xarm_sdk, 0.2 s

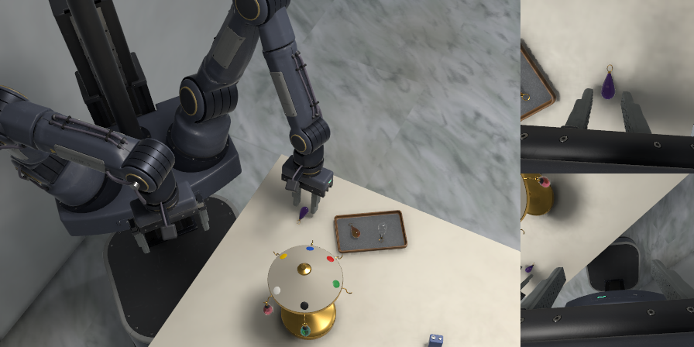R 446 15 299, 0 0 -100, 0 -100 0, 110. L 323 328 33, 11 -14 -98, -79 -61 0, 36. Camera 1185 19 1424, -58 14 -81, 36 93 -10
right.set_servo_cartesian([445.8, 14.8, 298.9, 179.9, 0.1, 0.0])
right.set_gripper_position(850)
left.set_servo_cartesian([322.9, 327.8, 32.9, 180.0, -10.0, -52.4])
left.set_gripper_position(278)

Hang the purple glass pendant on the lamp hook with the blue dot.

right.set_servo_cartesian([445.7, 14.8, 298.9, 180.0, 0.1, 0.0])
left.set_servo_cartesian([323.3, 326.3, 19.1, 180.0, -10.1, -52.4])
